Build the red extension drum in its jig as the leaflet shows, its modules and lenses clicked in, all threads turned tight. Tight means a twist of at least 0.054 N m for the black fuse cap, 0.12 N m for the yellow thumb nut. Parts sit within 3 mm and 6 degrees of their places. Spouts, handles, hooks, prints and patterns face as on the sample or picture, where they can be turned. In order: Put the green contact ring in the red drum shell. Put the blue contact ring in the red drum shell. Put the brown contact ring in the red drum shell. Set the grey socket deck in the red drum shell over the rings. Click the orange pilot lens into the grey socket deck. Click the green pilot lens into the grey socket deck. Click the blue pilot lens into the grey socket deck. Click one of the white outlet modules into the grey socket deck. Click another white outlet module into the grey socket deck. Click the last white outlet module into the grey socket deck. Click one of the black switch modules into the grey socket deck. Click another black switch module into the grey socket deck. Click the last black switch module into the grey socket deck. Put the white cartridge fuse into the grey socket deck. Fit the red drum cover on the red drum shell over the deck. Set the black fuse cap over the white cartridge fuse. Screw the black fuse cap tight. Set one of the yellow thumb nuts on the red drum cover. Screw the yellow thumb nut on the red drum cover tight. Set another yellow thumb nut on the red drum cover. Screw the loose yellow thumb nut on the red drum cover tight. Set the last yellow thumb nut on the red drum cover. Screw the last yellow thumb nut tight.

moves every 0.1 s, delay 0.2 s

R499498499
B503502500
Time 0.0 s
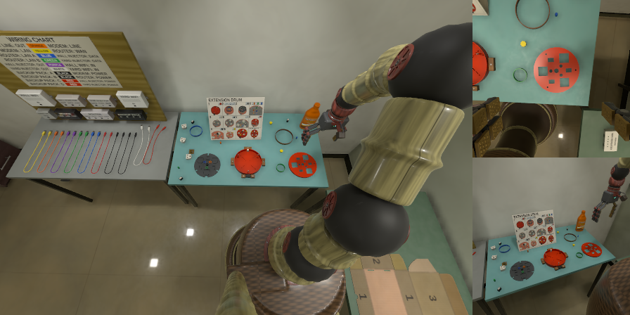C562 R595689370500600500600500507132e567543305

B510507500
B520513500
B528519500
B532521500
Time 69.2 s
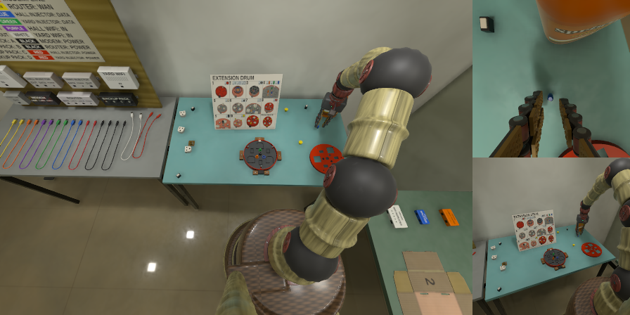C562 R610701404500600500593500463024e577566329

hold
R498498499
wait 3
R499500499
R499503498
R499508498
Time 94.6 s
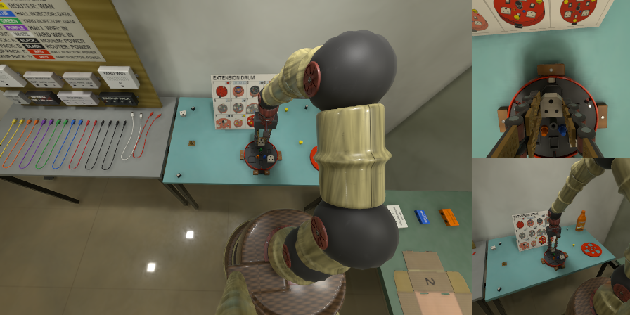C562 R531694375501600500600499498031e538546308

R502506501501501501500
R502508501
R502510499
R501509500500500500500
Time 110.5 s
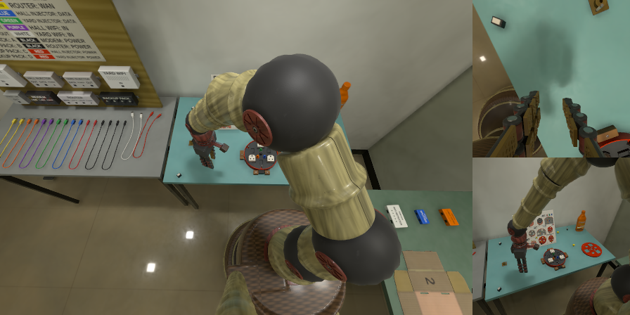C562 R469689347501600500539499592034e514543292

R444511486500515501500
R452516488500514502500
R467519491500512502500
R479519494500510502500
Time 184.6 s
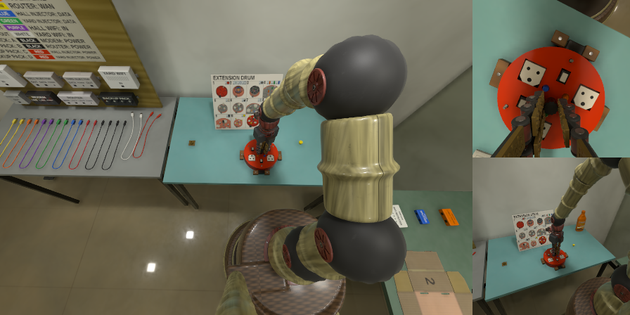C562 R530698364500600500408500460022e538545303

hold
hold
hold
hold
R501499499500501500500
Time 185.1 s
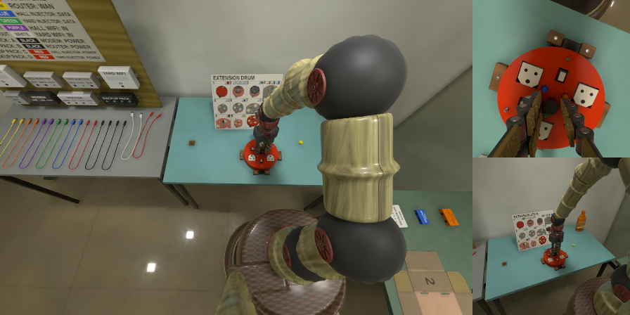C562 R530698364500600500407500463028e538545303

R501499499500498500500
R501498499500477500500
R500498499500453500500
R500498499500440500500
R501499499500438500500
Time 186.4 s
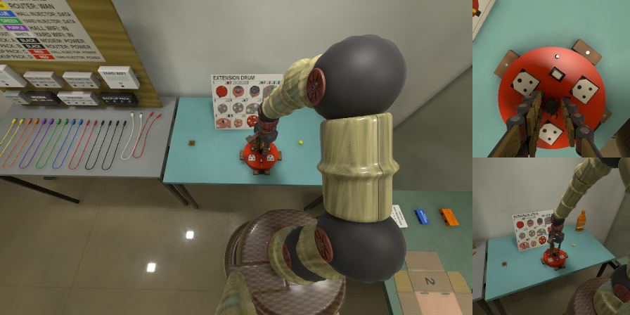C562 R530698364501600500569500428028e538545303

R501498499500437501500
R501498499499437500500
R501498500499437500500
R500499500500437500500
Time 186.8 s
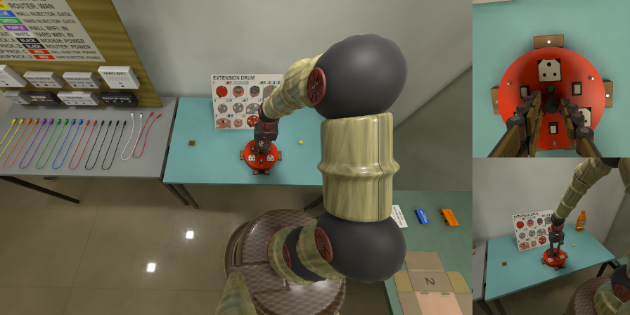C562 R530698364500600500600500506028e538544303

R501499499500438501500
R501499498500438500500
R501498499500437500500
R500498500500437500500
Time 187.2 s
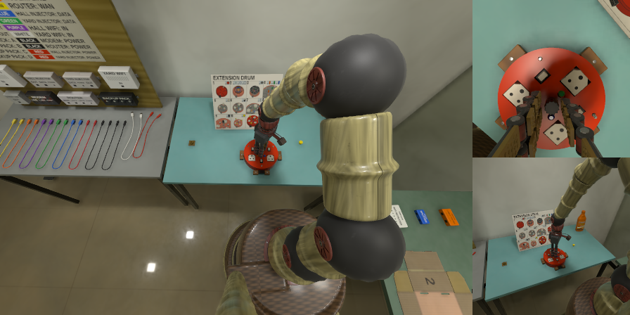C562 R530698364500600499559500581028e538545303

R501498500500437500500e500504500
R501498499500437500500
R501499498500437500500
R501498500500437500500
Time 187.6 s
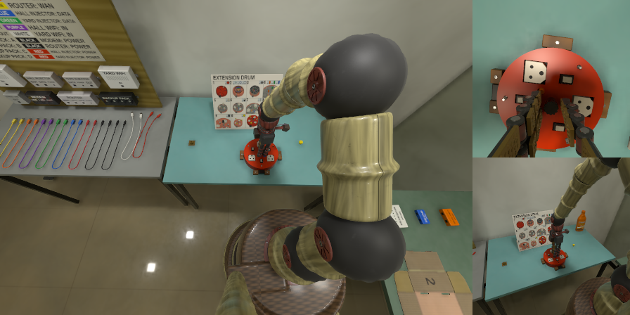C562 R530697364500600500475500597028e538544303

R501499500499437500500
R501498500499441500484
R501498499500458500500
hold
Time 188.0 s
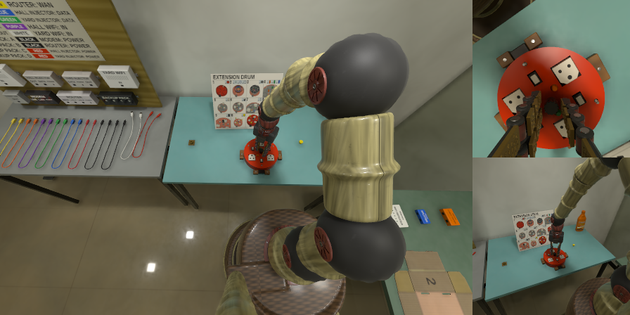C562 R530697364501600499410501543028e538544303

R500499499500516500500
R500499499500544500500
R501499499501558500500
R501499499501561500500
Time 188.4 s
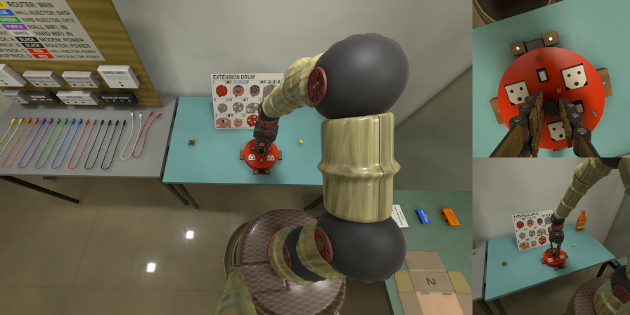C562 R530697364501600499406501534021e538544303

R501499499500561500500
R501499499500561500500
R501499499501561500490
R501499499501561500500
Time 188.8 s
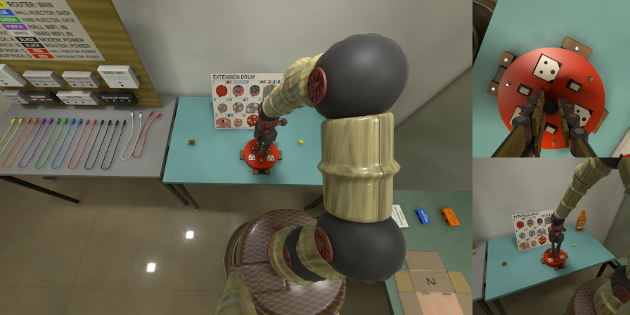C562 R530697364501600499463501593019e538544303

R501499499501561500500
R501499499501558500500
R501499499501545500500
R501499499500531500500
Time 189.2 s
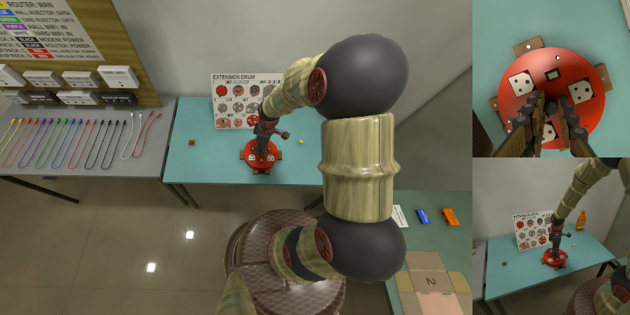C562 R530697364501600500554500584019e538544302

R501499499500522500500
R500499499501520500500
R500499499501520500500
R500499499500523500500
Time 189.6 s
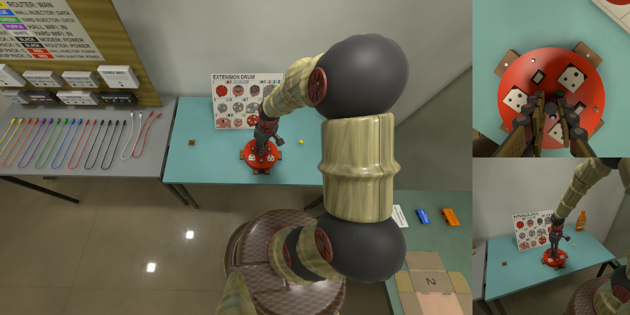C562 R530697364500600499579500561018e538544303

R501499500500536500500
R501499499501550500500
R501499499501558500500
R501499499501561500500
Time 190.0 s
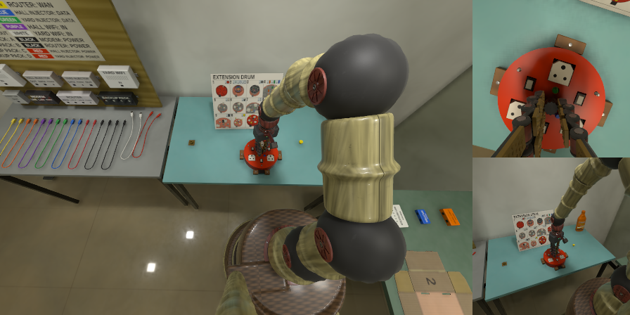C562 R530697364500600499597500523018e538544303

R500499500500561500500
R500499500500561500500
R500499500500561500500
R500499499501561500500
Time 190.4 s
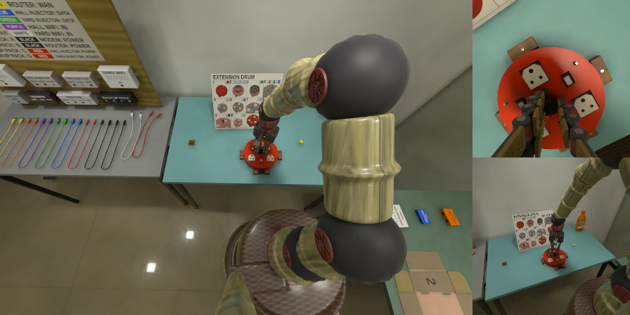C562 R530697364500600500582500443018e538544303

R500499499500561499500
R500499500500558500500
R500499500500545500500
R500499500500531500500
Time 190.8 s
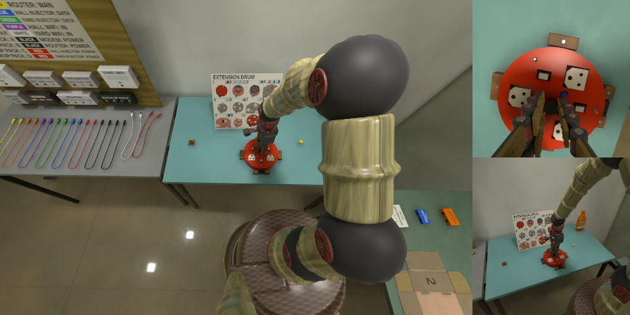C562 R530697364500600500511500401018e538544303

R500499500500522500500
R500499500500520500500
R500499500500520500500
R500499500500523500500
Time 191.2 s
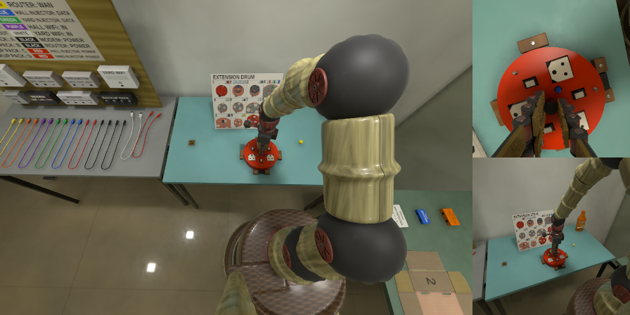C562 R530697364500600500467500405018e538544303

R500499500500536500500
R500499500500548500500
R500499500500547500500
R501499500500536500500
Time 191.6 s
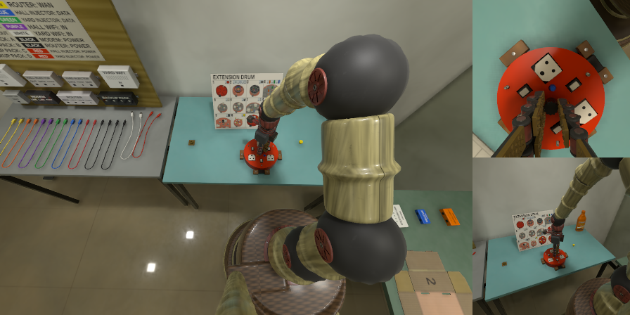C562 R530697364500600500431500427018e538544303

R501499500500520500500
hold
hold
R501499500500500500500
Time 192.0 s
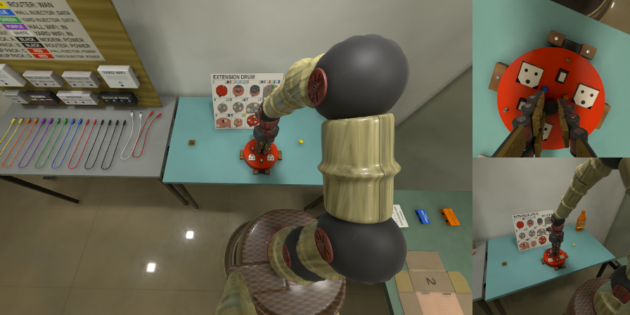C562 R530697364500600500407500463018e538544303

hold
hold
hold
R500499499500501500500
R500499499500502500510
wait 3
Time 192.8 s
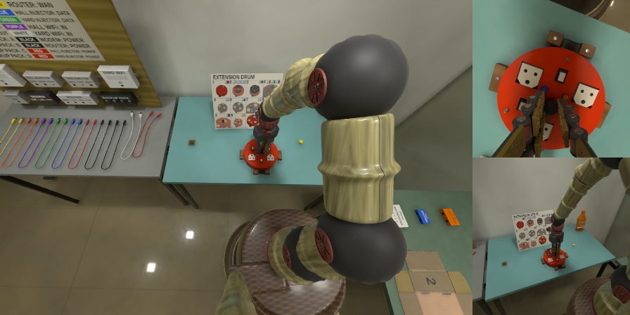C562 R530697364500600500407500464018e538544303

hold
hold
R501498499500496500500
R502498499500476500500
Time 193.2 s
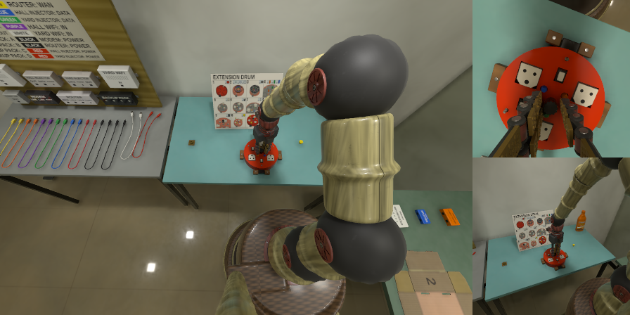C562 R530697364500600500406500465029e538544303

R501498500500454500500
R501499500500441500500
R501499499500438500500
R501499499499438500500
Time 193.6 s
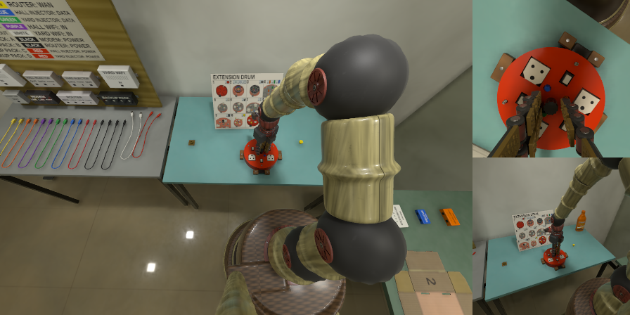C562 R530697364500600500422500437028e538544303

R501498499499438500500
R501498499499438500500
R501498499500438501500
R501498499500439501500
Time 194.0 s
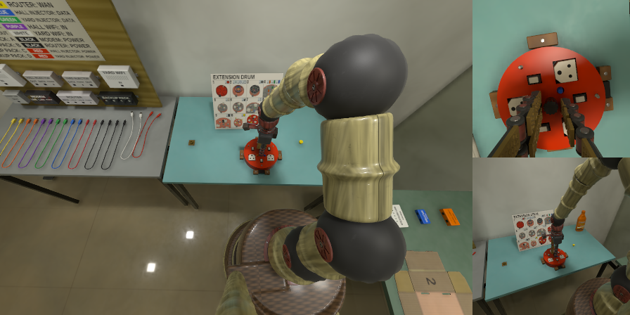C562 R530697364501600499497499400028e538544303

R501498500500439500500
R501499500500438500500
R500499499500438500500
R501499499499438500500
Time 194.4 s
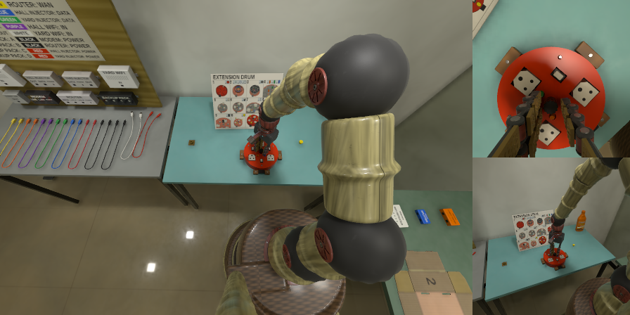C562 R530697364500600500581500441028e538544303

R501498499499438500500
R501498500500438500500
R501498499500438500500
R501498499500438500500
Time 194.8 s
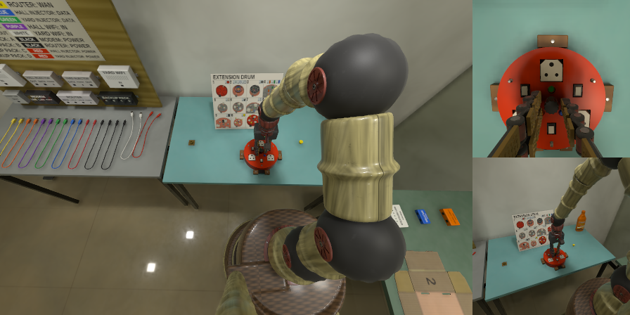C562 R530697364500600499599500513028e538544303

R501499499500439500500
R501499500500439500500
R500499499499438500500
R500498499499438500500
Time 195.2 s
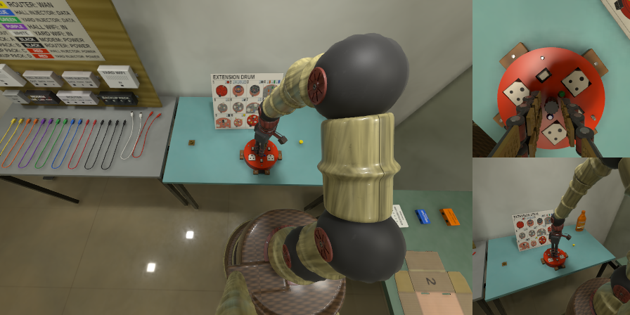C562 R530697364500600500555500584028e538544303

R501498499500438500500
R501498499500438501500
R501499499500442501484
R501499500500459500500
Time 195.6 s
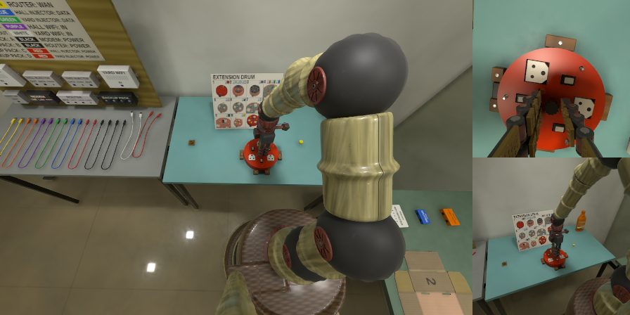C562 R530697364501600500461500592028e538544303

hold
R500498499500515500500
R501498499500542500500
R501498499500557500500
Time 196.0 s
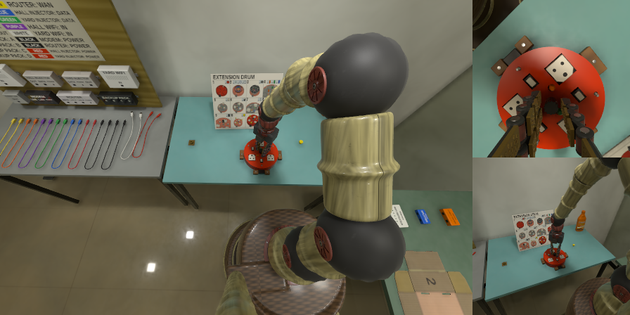C562 R530697364500600500424501565028e538544303

R501499499501560500500
R501499499501560500500
R501498499500560500500
R501498499500560500490
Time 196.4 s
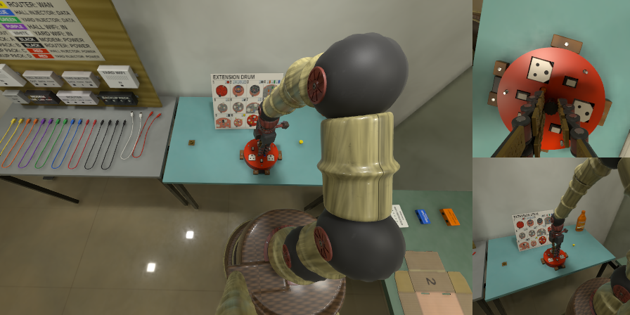C562 R530697364500600500482501598019e538544303

R501498500501560500500
R501498499501560500500
R500499499501560500500
R500499499501560500500
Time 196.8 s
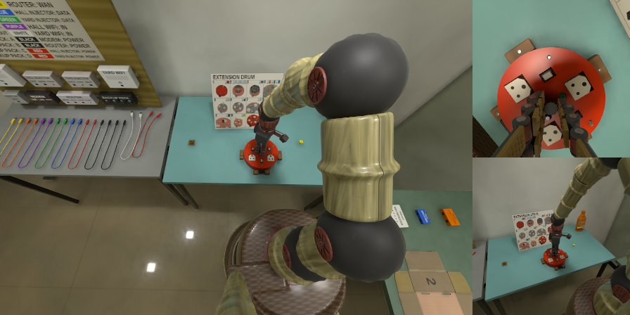C562 R530697364500600499561500579019e538544303

R501499499500559500500
R501499500500559500500
R500499500501560500500
R500498499501560500500
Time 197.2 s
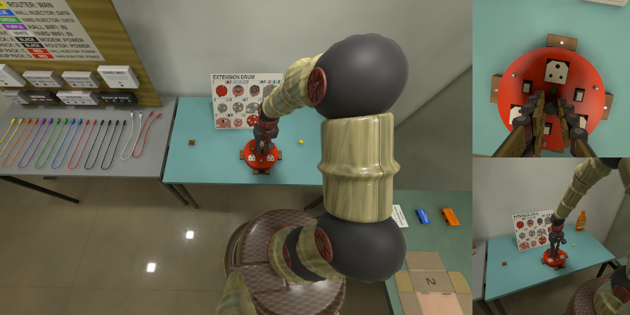C562 R530697364501600500600500508018e538544303

R500499499500560500500
R500499499500560500500
R500499499500560500500
R500499499501560500500
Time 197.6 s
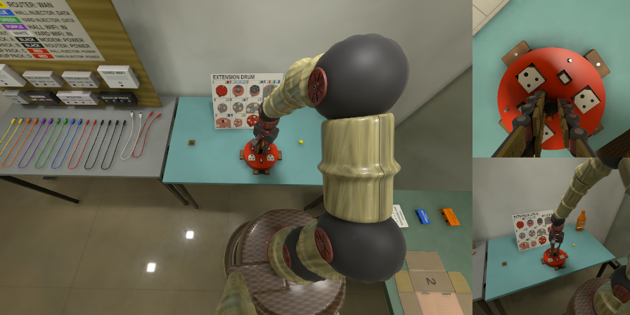C562 R530697364500600500573500431018e538544303

R500499500500560500500
R500499500500560500500
R500498500500557500500
R500498500500544500500
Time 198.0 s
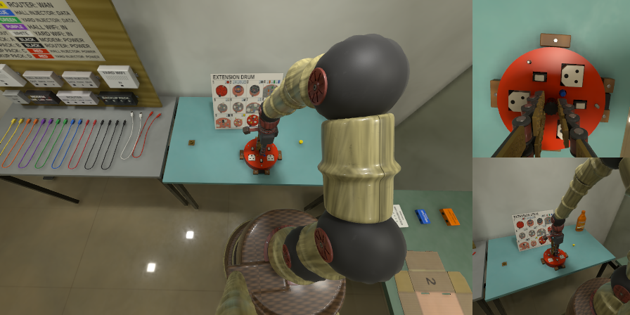C562 R530697364500600500497500400018e538544303

R500499499500487500500
hold
hold
hold
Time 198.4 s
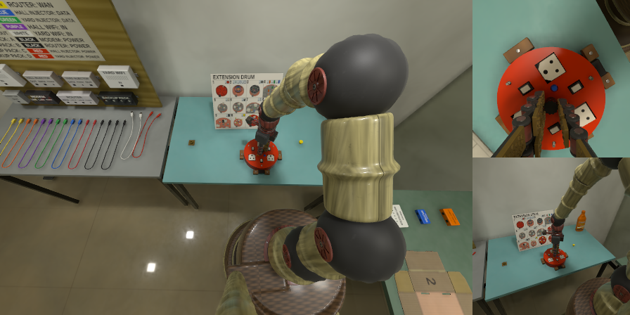C562 R530697364500600499454500411018e538544303

hold
R501499499500510500500
R500499499500518500500
R500499499500515500500
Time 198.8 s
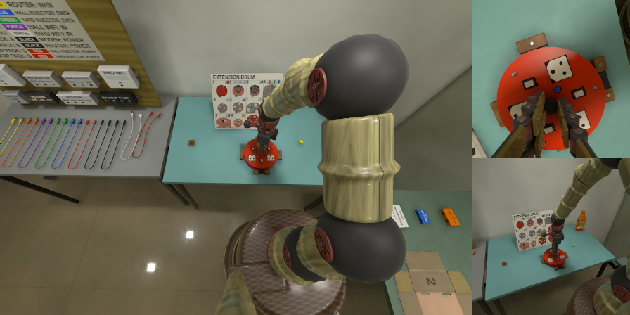C562 R530697364500600500469500405018e538544303

hold
hold
hold
R501499499501500501510
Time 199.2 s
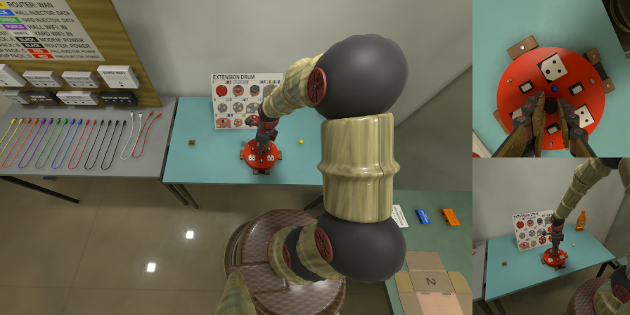C562 R530697364500600499453500412018e538544303

hold
R501499500500500500500
R500499500
R500498500
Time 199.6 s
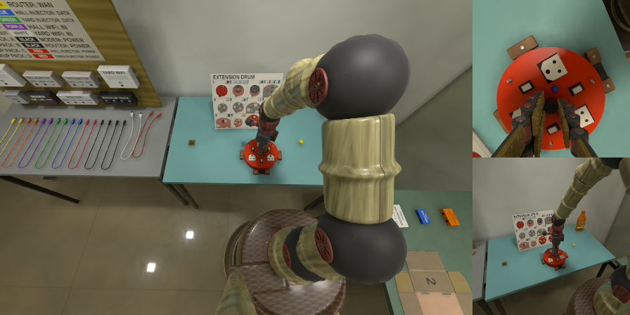C562 R530697364500600500453500412022e539544302

hold
R501496499
R501494499
R503489500
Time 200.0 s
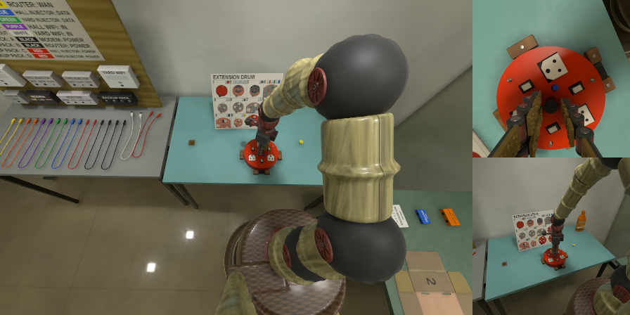C562 R530697364500600500453500412028e538544303

R506482501
R513477504500495500500
R522477506500488500500
R531482510500478500507
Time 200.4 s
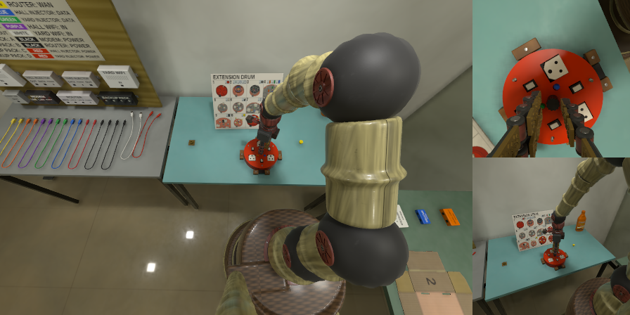C562 R533691365500600500455500411028e540541299

R539488513500471500500
R544493514500464500500
R546496514500459499500
R545498515500455499500
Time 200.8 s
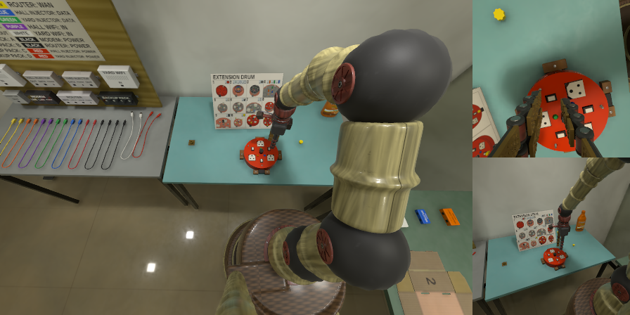C562 R544686369499600500484500401028e544540298

R545500514500452499500
R545503514500451499500
R544506514500451499500
R541512513500453499500
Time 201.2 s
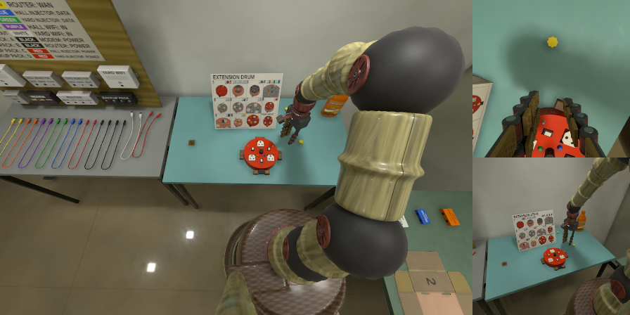C562 R563686374499600500546500411035e551542302

R536518512500456499500
R529523509501461499500
R520524506501466499500
R511519502501474499500
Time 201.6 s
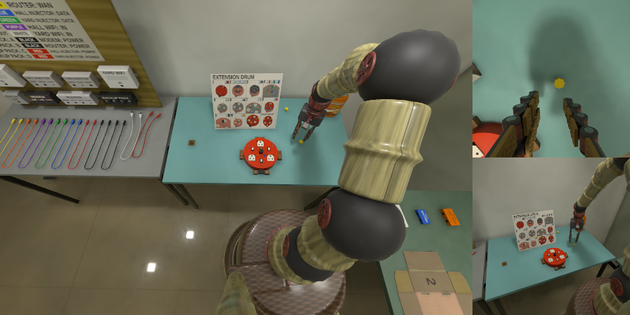C562 R578692379499600499590500456035e559547309

R504512501500483499500
R501506500500492499500
R499502499500497500500
hold
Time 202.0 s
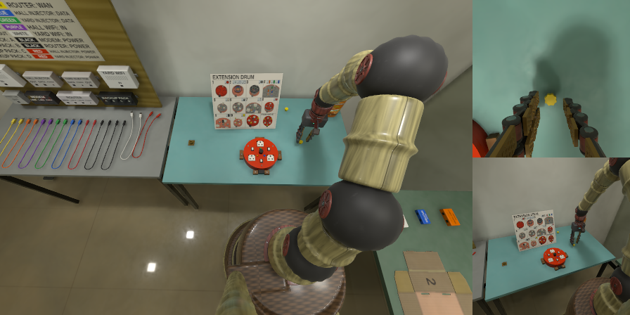C562 R583700381500600499599500487035e563552314

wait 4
R499498499
hold
R499498499
hold
hold
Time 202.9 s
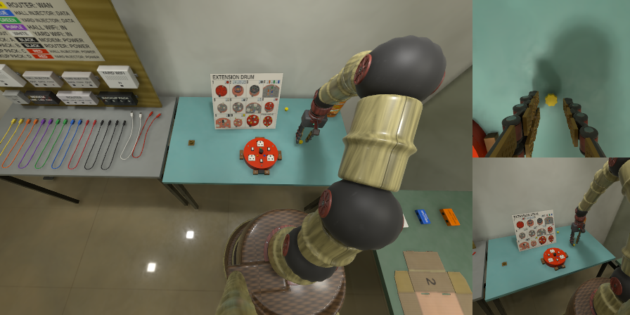C562 R582700381500600499599500488035e563552315

R499501500501500499500
R500504501
R500508500
R500511500
R499511499
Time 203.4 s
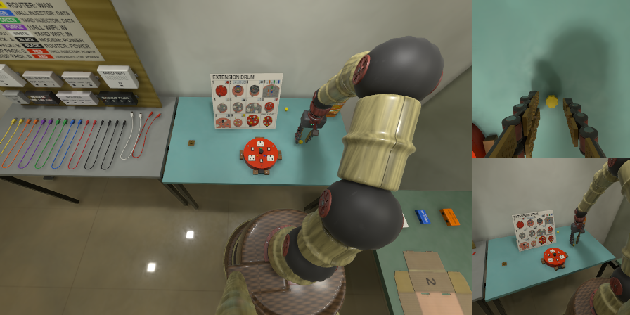C562 R583701381501600500599499488035e563553315

R499507499500499500473
R500502499
hold
hold
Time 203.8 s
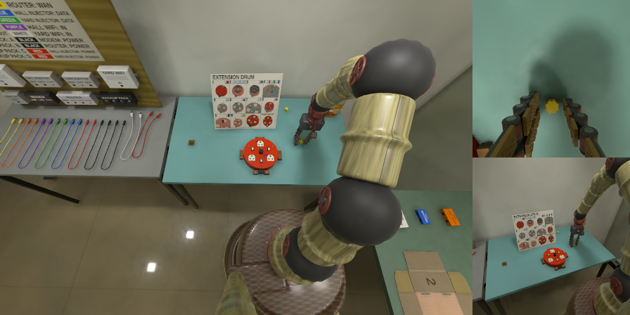C562 R582706381500600500599500489035e563555318

R500498500
hold
hold
hold
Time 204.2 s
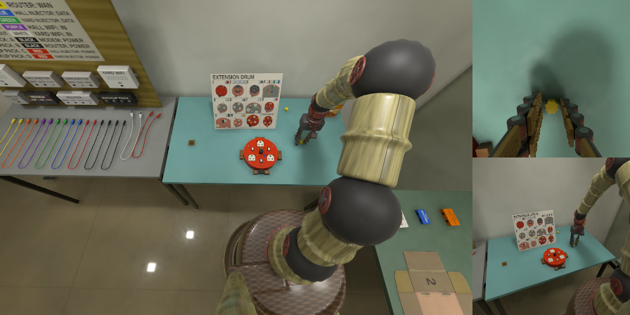C562 R583706381500600500599500489023e563555318

hold
hold
hold
hold
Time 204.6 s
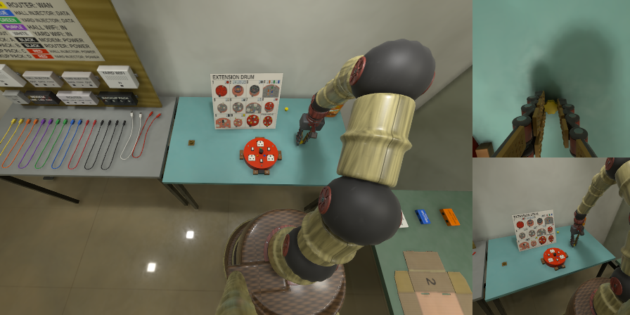C562 R583706381500600500599500489018e563555318

hold
R499495499
R499492499
R500485499
